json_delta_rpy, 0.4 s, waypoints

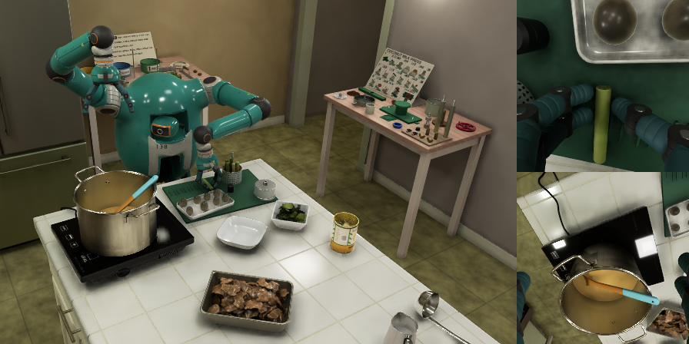R 442 -309 423, 11 -3 -99, 18 98 0, 126, tips 0 -75 146, 12 74 147, -12 74 147. L 423 66 30, -1 14 -99, 8 -99 -14, 16, tips 0 17 145, 12 -16 146, -12 -16 147. Base. Camera 2062 -615 1115, -76 42 -50, 45 89 6

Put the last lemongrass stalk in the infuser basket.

{"right": {"position": {"x": -0.2, "y": 0.5, "z": -0.7}, "rotation": {"roll": 0.2, "pitch": 0.0, "yaw": 0.4}, "thumb": {"thumb_x": 0.0, "thumb_y": 0.1, "thumb_z": 0.0}, "index": {"index_x": 0.0, "index_y": -0.1, "index_z": 0.0}, "middle": {"middle_x": 0.0, "middle_y": -0.1, "middle_z": 0.0}}, "left": {"position": {"x": 0.1, "y": 0.6, "z": -1.8}, "rotation": {"roll": -0.1, "pitch": 0.0, "yaw": -0.5}, "grip": 0.05, "thumb": {"thumb_x": 0.0, "thumb_y": -4.5, "thumb_z": 0.9}, "index": {"index_x": 0.0, "index_y": 5.0, "index_z": 0.0}, "middle": {"middle_x": 0.0, "middle_y": 6.0, "middle_z": 0.0}}, "base": {"forward": -0.8, "left": -0.4, "turn_left": 0.0}}
